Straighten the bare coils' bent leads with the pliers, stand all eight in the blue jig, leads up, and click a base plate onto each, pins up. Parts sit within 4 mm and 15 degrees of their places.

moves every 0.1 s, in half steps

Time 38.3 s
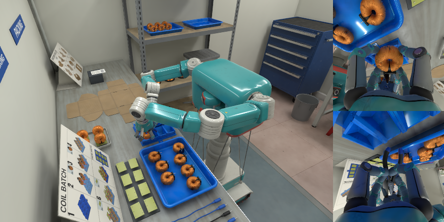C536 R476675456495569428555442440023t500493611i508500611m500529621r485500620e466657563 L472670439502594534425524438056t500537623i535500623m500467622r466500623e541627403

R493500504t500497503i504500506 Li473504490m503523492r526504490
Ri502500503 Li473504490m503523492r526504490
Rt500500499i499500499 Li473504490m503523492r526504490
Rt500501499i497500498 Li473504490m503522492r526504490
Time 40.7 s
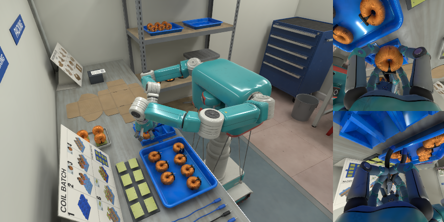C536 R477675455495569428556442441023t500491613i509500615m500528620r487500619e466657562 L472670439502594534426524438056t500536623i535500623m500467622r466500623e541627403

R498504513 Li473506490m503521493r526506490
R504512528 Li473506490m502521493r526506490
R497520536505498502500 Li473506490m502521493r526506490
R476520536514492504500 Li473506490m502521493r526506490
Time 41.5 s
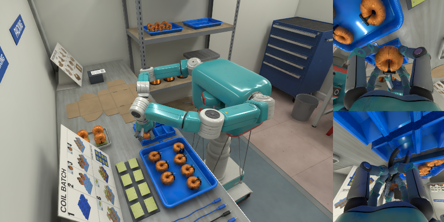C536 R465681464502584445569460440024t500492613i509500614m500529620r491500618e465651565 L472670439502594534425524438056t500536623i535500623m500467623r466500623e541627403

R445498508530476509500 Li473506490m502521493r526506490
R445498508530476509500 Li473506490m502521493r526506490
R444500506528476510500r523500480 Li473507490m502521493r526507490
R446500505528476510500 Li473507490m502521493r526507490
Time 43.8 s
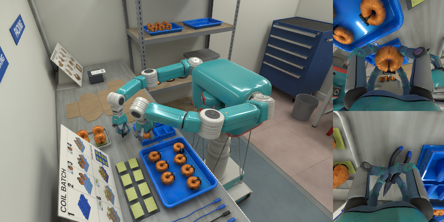C536 R434693467500600500595500469024t500492613i510500614m500530620r492500618e472640529 L472670439502594534425524438056t500536623i535500623m500467623r466500623e541627403

Li473507490m502520493r525507490
Li473507490m502520493r525507490
Li473507490m502520493r525507490
Li473508490m502520493r525507490
R503498501 Li473508490m502520493r525508490
R503502501 Li473508490m502520493r525508489
R503504501 Li473508490m502520493r525508489
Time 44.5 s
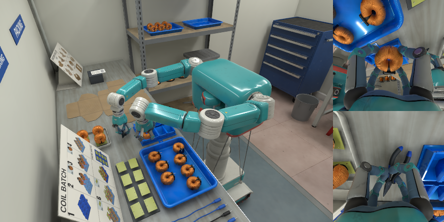C536 R434694467500600500595500469024t500492613i510500614m500530620r492500618e472640529 L472670439502594534425524438056t500536623i535500623m500467623r466500622e541627403

R503504501 Li473508490m502520493r525508490
R503504501 Lt500480493i473508490m502520493r525508490
R503504501 Li473508490m502520493r525508490
R501506502 Li473508490m502520493r525508490
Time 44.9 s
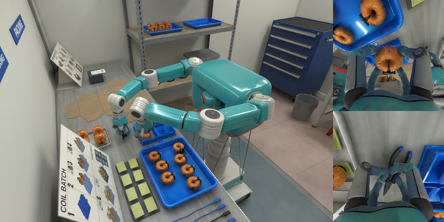C536 R434696467500600500595500469024t500492613i509500614m500530620r492500618e472641529 L472670439502594534425524438056t500536623i535500623m500467623r466500622e541627403

R501506502i500500501 Li473508490m502520493r525508490
R501506502 Li473508490m502520493r525508490
R501506502 Li473508490m502520493r525508490
R501506502 Li473508490m502520493r525508490
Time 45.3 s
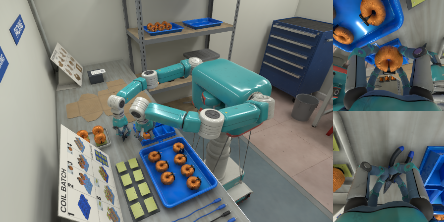C536 R434697467500600500595500469024t500492613i509500613m500530620r492500618e472642529 L472670439502594534425524438056t500536623i535500623m500467623r466500622e541627403

R501506502i501500502 Li473508490m502520493r525508490
R501506502 Li473508490m502520493r525508490
R501506502 Li473508490m502520493r525508490
R501506502 Li473508490m502520493r525508490
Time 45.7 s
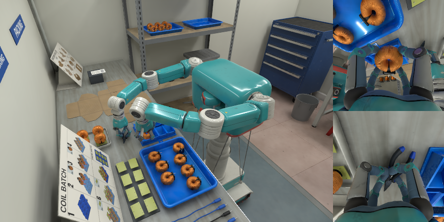C536 R434699467500600500595500468025t500492613i508500612m500530620r492500618e472643529 L473670439502594534425524438056t500536623i535500623m500467623r466500622e541627403

R501506502i502500503 Li473508490m502520493r525508490
R501506502 Li473508490m502520493r525508490
R501496502 Li473508490m502520493r525508490
Li473508490m502520493r525508490
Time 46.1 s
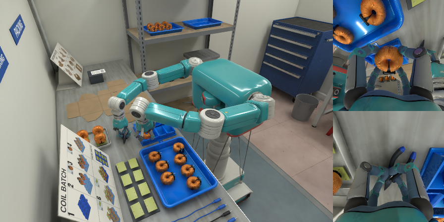C536 R434700467500600500595500468025t500492613i508500612m500530620r492500618e472644529 L473670439502594534425524438056t500536623i535500623m500467623r466500622e541627403

Lt500480494i473508490m502520494r525508490
Li473508490m502520494r525508490
Li473508490m502520493r525508490
Li473508490m502520493r525508490
Lt500480493i473508490m502520493r525508490
Li473508490m502520493r525508490
Li473508490m502520493r525508490
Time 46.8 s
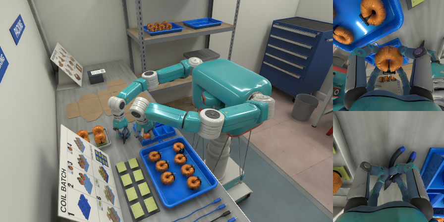C536 R434700467500600500595500468025t500492613i508500612m500530620r492500618e472643529 L473670439502594534425524438056t500536623i535500623m500467623r466500622e541627403

R502498499t500497502i504500505m500471486r519500483 Li473508490m502519493r525508490
Rt500482509i520500511m500488498r499500499 Lt500480494i473508490m502519494r525508491
Rt500462511i542500512m500517504r464500507 Li473508490m502519494r525508491
Rt500452507i550500510m500531502r447500505 Li473508490m502520494r525508491
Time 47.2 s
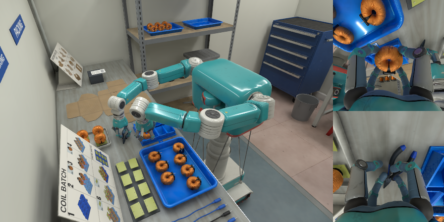C536 R434698466499600499595500469055t500466623i522500619m500535623r478500623e472643528 L473670439502594534425524438056t500536623i535500623m500466623r466500622e541627403

Rt500464502i555500505m500536500r450500503 Li473508490m502520494r525508491
Ri533500499r470500498 Lt500480493i473508490m502519494r525508490
Ri513500499m500509499r481500497 Li473508489m502519493r525508490
Ri501500500m500501500r488500497 Li473508489m502519493r525508490
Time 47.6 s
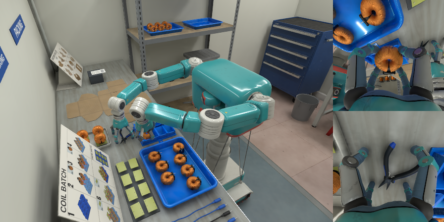C536 R434700467500600499595500469111t500439623i565500623m500564623r438500623e472644529 L472670439502594534425524438056t500536623i535500623m500466623r466500622e541627403

Ri497500501m500498501r496500499 Li473508490m502519494r525508491
Rr501500500 Li473508490m502519494r525508490
Ri497500500r504500501 Li473508490m502519494r525508490
Ri497500500m500498500 Li473508490m502519494r525508490
Ri497500500 Li473508490m502519494r525508491
Li473508490m502519494r525508491
Li473508490m502519494r525509490
Li473508490m502519494r525509490
Li473508490m502519494r525509491
R503494501500498500500t500493500i507500500m500507500r493500500 Li473508490m502519494r525509491
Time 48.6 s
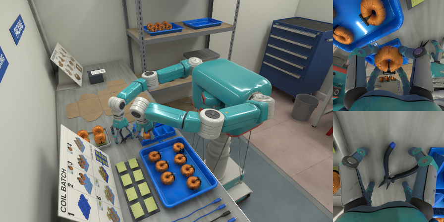C536 R434700467500600500595500469109t500438623i561500623m500561623r438500623e472644529 L472670439502594534425524438056t500536623i535500623m500466623r466500622e541627403

R504488500t500489500i513500500m500511500r489500500 Li473508490m502519494r525509491
R506476499500498500500m500510500 Li473508490m502519494r525509490
R504460500i506500500 Li473508490m502519494r525509490
R503446501 Li473508490m502519494r525509491
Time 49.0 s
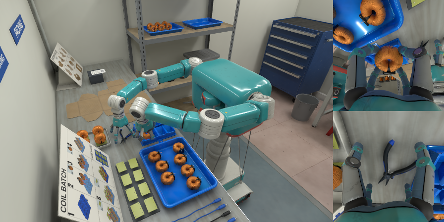C536 R434695467500600500595500470126t500428623i574500623m500573623r427500623e472641529 L472670439502594534425524438056t500536623i535500623m500466623r466500622e541627403

R503436501i499500500 Li473508490m502519494r525509491
R503440501 Li473508490m502519494r525509491
R503454501 Li473508490m502519494r525509491
R504474503 Li473508490m502519494r525509491
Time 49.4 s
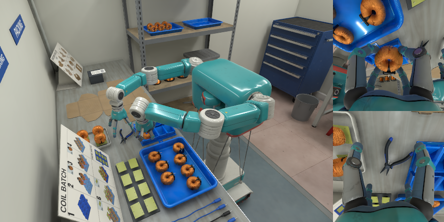C536 R435684467500600500595500470126t500427623i573500623m500573623r427500623e472635529 L473670439502594534425524438056t500536623i535500623m500466623r466500622e541627403

R501486502 Li473508490m502519494r525509491
Li473508490m502519494r525509491
Li473508490m502519494r525509491
R503498501 Li473508490m502519494r525509491
Li473508490m502519494r525509491
Li473508490m502519494r525509491
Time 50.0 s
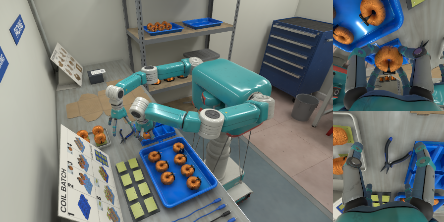C536 R435683467500600500595500470126t500427623i573500623m500573623r427500623e472635529 L472670439502594534425524438056t500536623i535500623m500466623r466500622e541627403

R503498501 Li473508490m502519494r525509491
Li473508490m502519494r525509491
Li473508490m502519494r525509491
R501498502 Li473508490m502519494r525509491
Li473508490m502519494r525509491
R503496501500498500500 Li473508490m502519494r525509491
R511494503500490500500 Li473508490m502519494r525509491
R521492505500480500500 Li473508490m502519494r525509491
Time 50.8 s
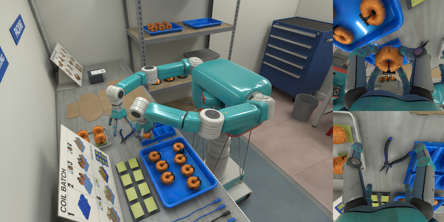C536 R435683467500600500596500473126t500427623i573500623m500573623r427500623e472635529 L472670439502594534425524438056t500536623i535500623m500466623r466500622e541627403

R522492506500478500500 Li473508490m502519494r525509491
R518492504500482500500 Li473508490m502519494r525509491
R510494501500490500500 Li473508490m502519494r525509491
Li473508490m502519494r525509491
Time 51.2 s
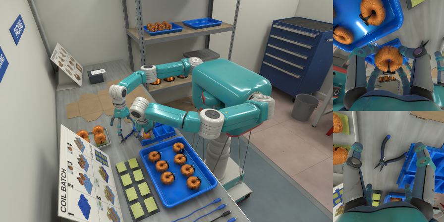C536 R439682467500600500599500485126t500427623i573500623m500573623r427500623e470635532 L472670439502594534425524438056t500536623i535500623m500466623r466500622e541627403

R503496501 Li473508490m502519494r525509491
Li473508490m502519494r525509491
Li473508490m502519494r525509491
Li473508490m502519494r525509491
Li473508490m502519494r525509491
Li473508490m502519494r525509491
Rm500498500r503500500 Li473508490m502519494r525509491
Rm500493502r507500502 Li473508490m502519494r525509491
Rr508500502 Li473508490m502519494r525509491
Rm500493501r508500501 Li473508490m502519494r525509491
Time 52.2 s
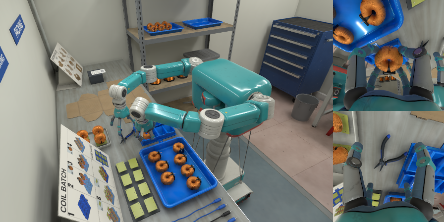C536 R439682467500600500599500485126t500427623i573500623m500569624r431500624e470635532 L472670439502594534425524438056t500536623i535500623m500466623r466500622e541627403

Rm500494501r507500501 Li473508490m502519494r525509491
Rm500495500r506500500 Li473509490m502519494r525509491
Rm500494500r506500500 Li473509490m502519494r525509491
Rm500495500r506500500 Li473509490m502519494r525509491
Rm500494500r506500500 Li473509490m502519494r525509491
Rm500494499r506500499 Li473509490m502519494r525509491
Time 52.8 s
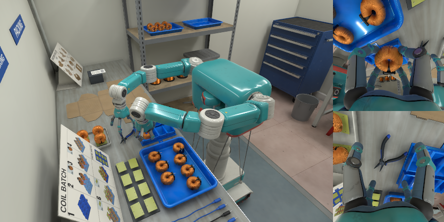C536 R439682467500600500599500485117t500428623i573500623m500558625r444500625e470635532 L472670439502594534425524438056t500536623i535500623m500466623r466500622e541627403

Rm500495499r505500499 Li473509490m502519494r525509491
Rm500495499r505500499 Li473509490m502519494r525509491
Rm500495499r504500499 Li473509490m502519494r525509491
R501496502500502500500 Li473509490m502519494r525509491
R501498502500510500500m500497499 Li473509490m502519494r525509491
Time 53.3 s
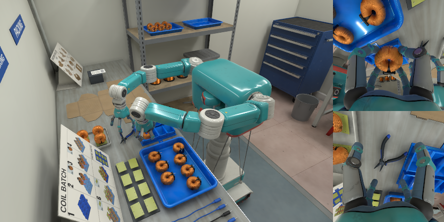C536 R439682468500600500599500485108t500428623i573500623m500549624r452500623e470635532 L472670439502594534425524438056t500536623i535500623m500466623r466500622e541627403

R502498499500518500500 Li473509490m502519494r525509491
R500498500500526500500 Li473509490m502519494r525509491
R500498500500532500500 Li473509490m502519494r525509491
R500498500500534500500 Li473509490m502519494r525509491
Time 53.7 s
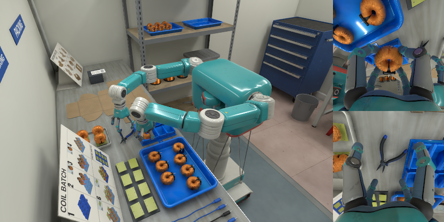C536 R438682467500600500594500467107t500428623i573500623m500548623r452500623e471635532 L472670439502594534425524438056t500536623i535500623m500466623r466500622e541627403

R500498500498534501500 Li473509490m502519494r525509491
R498498501499536503500 Li473509490m502519494r525509491
R498498501500536500500 Li473509490m502519494r525509491
R500498500500534500500 Li473509490m502519494r525509491
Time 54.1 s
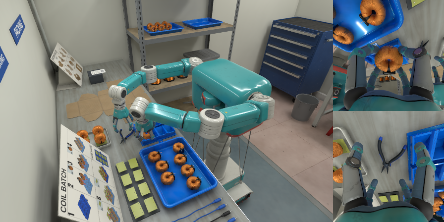C536 R438683467500600500583500444107t500428623i573500623m500548623r452500623e471635531 L472670439502594534425524438056t500536623i535500623m500466623r466500622e541627403

R500498500500530500500 Li473509490m502519494r525509491
R498498501500524500500 Li473509490m502519494r525509491
R500498500500520500500 Li473509490m502519494r525509491
R502496499500514500500 Li473509490m502519494r525509491
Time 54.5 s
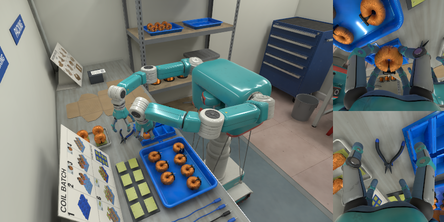C536 R437683467500600500570500429107t500428623i573500623m500548623r452500623e471635531 L472670439502594534425524438056t500536623i535500623m500466623r466500622e541627403

R503496501500508500500 Li473509490m502519494r525509491
Li473509490m502519494r525509491
Li473509490m502519494r525509491
Li473509490m502519494r525509491
Li473509490m502519494r525509491
Li473509490m502519494r525509491
Li473509490m502519494r525509491
Li473509490m502519494r525509491
Li473509490m502519494r525509491
Li473509490m502519494r525509491
Li473509490m502519494r525509491
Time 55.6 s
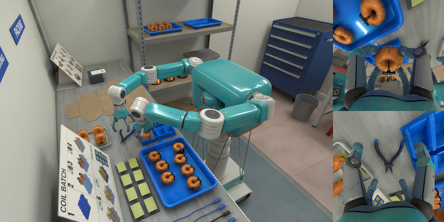C536 R437683467500600500568500427107t500428623i573500623m500548623r452500623e471635531 L472670439502594534425524438056t500536623i535500623m500466623r466500622e541627403

R503500496500498500500 Li473509490m502519494r525509491
R503510485500490500500 Li473509490m502519494r525509491
R506520469498482501500 Li473509490m502519494r525509491
R508528457498476501500 Li473509490m502519494r525509491
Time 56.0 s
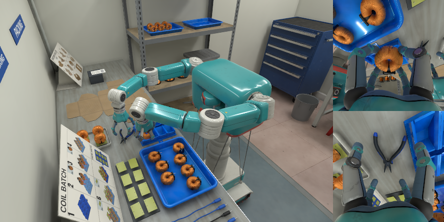C536 R438687462500600500574500433107t500428623i573500623m500548623r452500623e473636527 L472670439502594534425524438056t500536623i535500623m500466623r466500622e541627403

R508532457500474500500 Li473509490m502519494r525509491
R507538467501480502500 Li473509490m502519494r525509491
R505538479499488503500 Li473509490m502519494r525509491
R502530492 Li473509490m502519494r525509491
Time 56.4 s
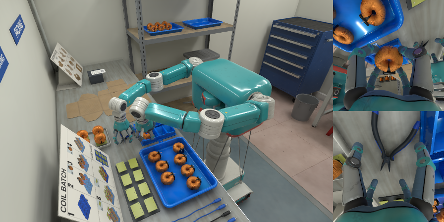C536 R439694456500600500582500443107t500428623i573500623m500548623r452500623e480640516 L473670439502594534425524438056t500536623i535500623m500466623r466500622e541627403

R502518499500498500500 Li473509490m502519494r525509491
Li473509490m502519494r525509491
Li473509490m502519494r525509491
Li473509490m501519494r525509491
Li473509490m501519494r525509491
Li473509490m501519494r525509491
Li473509490m501519494r525509491
R501496502 Li473509490m501519494r525509491
R501494502 Li473509490m501519494r525509491
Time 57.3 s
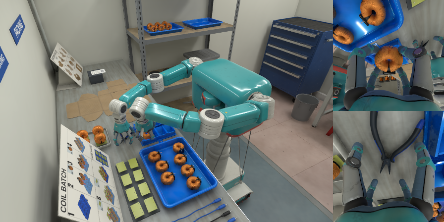C536 R439697456500600500582500443107t500428623i573500623m500548623r452500623e481641514 L472670439502594534425524438056t500536623i535500623m500466623r466500622e541627403

Li473509490m501519494r525509491
Li473509490m501519494r525509491
Li473509490m501519494r525509491
Li473509490m501519494r525509491
R503500501 Li473509490m501519494r525509491
R503504501 Li473509490m501519494r525509491
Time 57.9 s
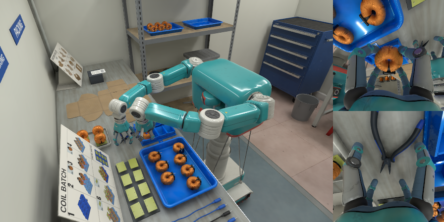C536 R439697455500600500582500443107t500428623i573500623m500548623r452500623e481641514 L472670439502594534425524438056t500536623i535500623m500466623r466500622e541627403

R503506501 Li473509490m501519494r525509491
R501506502 Li473509490m501519494r525509491
R501506502 Li473509490m501519494r525509491
R501506502 Li473509490m501519494r525509491
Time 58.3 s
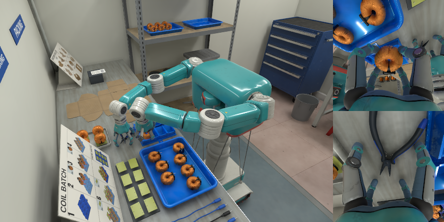C536 R439699455500600500582500443107t500428623i573500623m500548623r452500623e482642514 L472670439502594534425524438056t500536623i535500623m500466623r466500622e541627403

R503506501 Li473509490m501519494r525509491
R503506501 Li473509490m501519494r525509491
R501506502 Li473509490m501519494r525509491
R501496502m500501501 Li473509490m501519494r525509491
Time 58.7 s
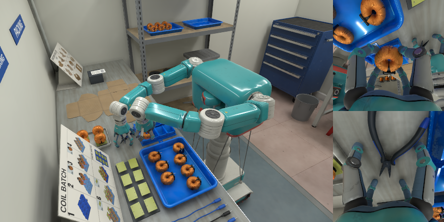C536 R439700455500600499582500443106t500428623i573500623m500548623r452500623e482642514 L473670439502594534425524438056t500536623i535500623m500466623r466500622e541627403

Li473509490m501519494r525509491
Rm500502502 Li473509490m501519494r525509491
Rm500500501 Li473509490m501519494r525509491
R503498501 Li473509490m501519494r525509491
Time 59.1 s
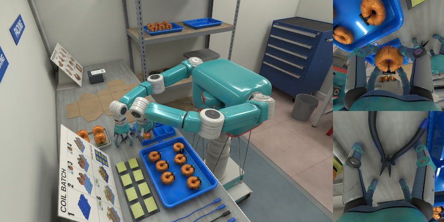C536 R438699455500600499582500443107t500428623i573500623m500548624r452500623e482642514 L473670439502594534425524438056t500536623i535500623m500466623r466500622e541627403

Rm500500499 Li473509490m501519494r525509491
R500498500 Li473509490m501519494r525509491
R493496499m500500498 Li473509490m501519494r525509491
R490494503m500499498e539494458 Li473509490m501519494r525509491
Rm500500499e527496474 Li473509490m501519494r525509491
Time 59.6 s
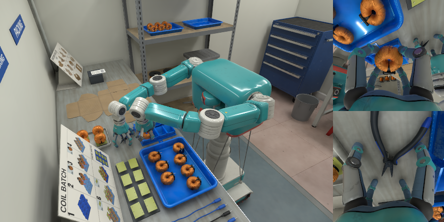C536 R437699455500600499582499443107t500428623i573500623m500548622r452500623e487641509 L472670439502594534425524438056t500536623i535500623m500466623r466500622e541627403

Rm500500501 Li473509490m501519494r525509491
R499496503 Li473509490m501519494r525509491
Rm500500501 Li473509490m501519494r525509491
Li473509490m501519494r525509491
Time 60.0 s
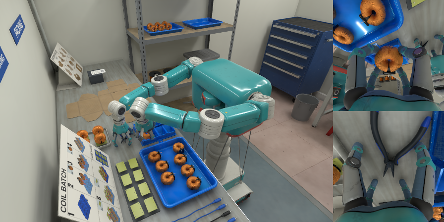C536 R437699456500600499582500443107t500428623i573500623m500548623r452500623e488641508 L472670439502594534425524438056t500536623i535500623m500466623r466500622e541627403

Li473509490m501519494r525509491
Li473509490m501519494r525509491
R499496503500496500500 Li473509490m501519494r525509491
R498496505500490500500e485502515 Li473509490m501519494r525509491
R497496506500488500500e486502519 Li473509490m501519494r525509491
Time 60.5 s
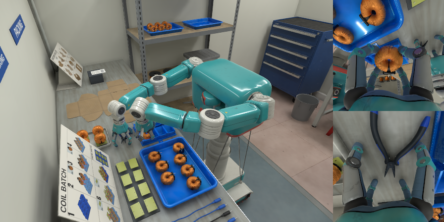C536 R436699456500600500585500447107t500428623i573500623m500548623r452500623e486641509 L473670439502594534425524438056t500536623i535500623m500466623r466500622e541627403

R498496508500488500500 Li473509490m501519494r525509491
R497496506500488500500 Li473509490m501519494r525509491
R498498505500488500500 Li473509490m501519494r525509491
R498496505500490500500 Li473509490m501519494r525509491
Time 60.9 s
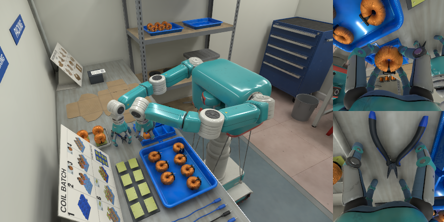C536 R435699457500600500589500455107t500428623i573500623m500548623r452500623e485641510 L473670439502594534425524438056t500536623i535500623m500466623r466500622e541627403

R498496505501490502500 Li473509490m501519494r525509491
R498498505501490502500 Li473509490m501519494r525509491
R498498505500492500500 Li473509490m501519494r525509491
Li473509490m501519494r525509491
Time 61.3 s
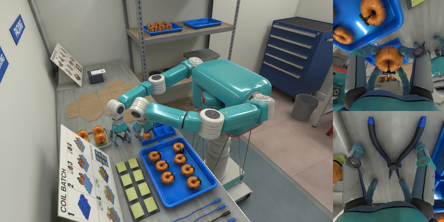C536 R434699458500600500592500460107t500428623i573500623m500548623r452500623e484642511 L472670439502594534425524438056t500536623i535500623m500466623r466500622e541627403

Li473509490m501519494r525509491
Li473509490m501519494r525509491
Li473509490m501519494r525509491
Li473509490m501519494r525509491
Li473509490m501519494r525509491
Li473509490m501519494r525509491
Li473509490m501519494r525509491
Li473509490m501519494r525509491
Li473509490m501519494r525509491
R502496504 Li473509490m501519494r525509491
R506496511500496500500 Li473509490m501519494r525509491
R510496522500494500500 Li473509490m501519494r525509491
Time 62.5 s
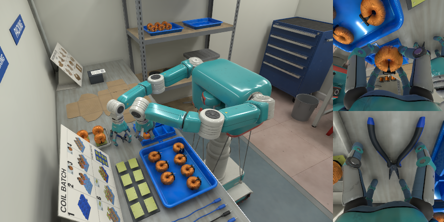C536 R435699458500600500592500461107t500428623i573500623m500548623r452500623e481642515 L473670439502594534425524438056t500536623i535500623m500466623r466500622e541627403

R506498531500494500500 Li473509490m501519494r525509491
R501498531500496500500 Li473509490m501519494r525509491
R498498526 Li473509490m501519494r525509491
R496498523 Li473509490m501519494r525509491
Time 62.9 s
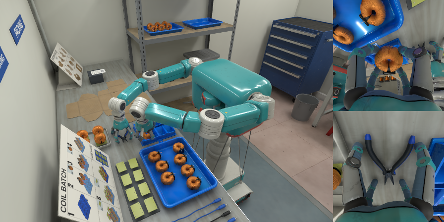C536 R435699465500600500593500464107t500428623i573500623m500548623r452500623e473642527 L473670439502594534425524438056t500536623i535500623m500466623r466500622e541627403

R496496514 Li473509490m501519494r525509491
Li473509490m501519494r525509491
R501496502 Li473509490m501519494r525509491
Li473509490m501519494r525509491
Li473509490m501519494r525509491
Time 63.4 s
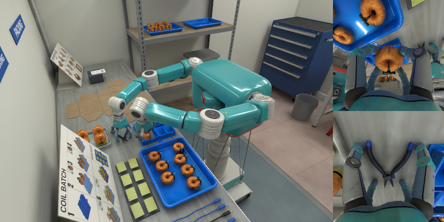C536 R434699467500600500593500464107t500428623i573500623m500548623r452500623e472642528 L472670439502594534425524438056t500536623i535500623m500466623r466500622e541627403

Li473509490m501519494r525509491
Li473509490m501519494r525509491
Li473509490m501519494r525509491
Rt500503500i497500500m500497500r502500500 Li473509490m501519494r525509491
R503498501t500506500i494500500m500495500r505500500 Li473509490m501519494r525509491
R503500501t500507500m500495500 Li473509490m501519494r525509491
Rt500508500i495500500m500495500r505500500 Li473509490m501519494r525509491
R501502502t500508500i495500500m500495500r505500500 Li473509490m501519494r525509491
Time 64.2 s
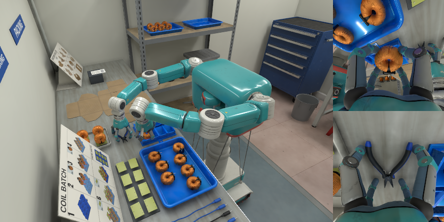C536 R435700467500600500593500464096t500435623i567500623m500545623r457500623e472642528 L473670439502594534425524438056t500536623i535500623m500466623r466500622e541627403

Rt500508500i494500500m500495500r505500500 Li473509490m501519494r525509491
Rt500508500i495500500r505500500 Li473509490m501519494r525509491
Rt500507500i495500500m500495500r505500500 Li473509490m501519494r525509491
Rt500507500i494500500m500495500r505500500 Li473509490m501519494r525509491
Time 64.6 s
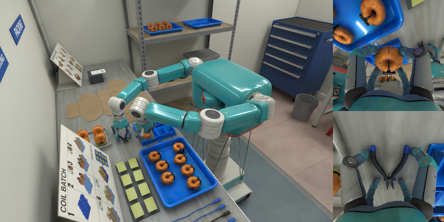C536 R435700466500600500593500464085t500444623i561500623m500543623r460500623e472642528 L473670439502594534425524438056t500536623i535500623m500466623r466500622e541627403

R501500502t500506500m500495500r505500500 Li473509490m501519494r525509491
Rt500506500i494500500m500495500r505500500 Li473509490m501519494r525509491
Rt500505500i494500500m500495500r505500500 Li473509490m501519494r525509491
Rt500505500i494500500m500495500r505500500 Li473509490m501519494r525509491
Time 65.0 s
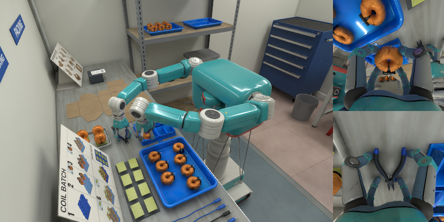C536 R434700466500600500593500464074t500451623i555500623m500539623r464500623e472642528 L473670439502594534425524438056t500536623i535500623m500466623r466500622e541627403

Rt500504500i494500501r505500500 Li473509490m501519494r525509491
Rt500505500i499500501m500495501r505500500 Li473509490m501519494r525509491
Rt500499500r505500500 Li473509490m501519494r525509491
Ri501500500m500495500r505500500 Li473509490m501519494r525509491
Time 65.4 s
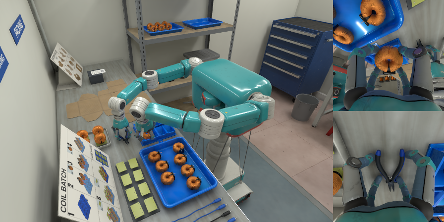C536 R435700466500600500593500464067t500455623i553500623m500536623r469500623e472642528 L473670439502594534425524438056t500536623i535500623m500466623r466500622e541627403

Rm500495500r505500500 Li473509490m501520494r525509491
R499502503m500494500r505500500 Li473509490m501520494r525509491
Rr505500500 Li473509490m501520494r525509491
R499500503m500495500r505500500 Li473509490m501520494r525509491
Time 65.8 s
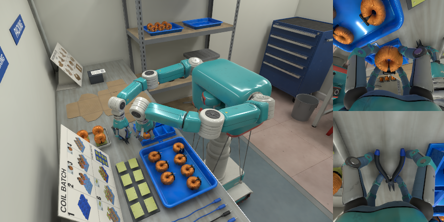C536 R435699466500600500593500464067t500452623i554500623m500533624r475500623e472642528 L473670439502594534425524438056t500536623i535500623m500466623r466500622e541627403

Rm500494500r501500500 Li473509490m501520494r525509491
Rt500504499i493500500m500493498r506500497 Li473509490m501520494r525509491
Rt500518497i473500497m500476490r523500488 Li473509490m501520494r525509491
Rt500530492i457500489m500463479r536500476 Li473509490m501520494r525509491
